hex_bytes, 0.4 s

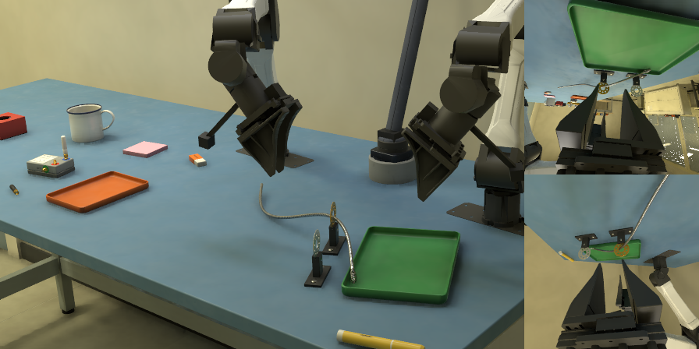R -10 494 1415, 53 77 -36, 39 15 91, 34. L 238 518 1328, -63 77 13, -31 -9 -95, 41. Camera 634, -2 34 94, 100 6 0

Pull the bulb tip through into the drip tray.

8008008008008008008E480A7BD7F483980E7E4744
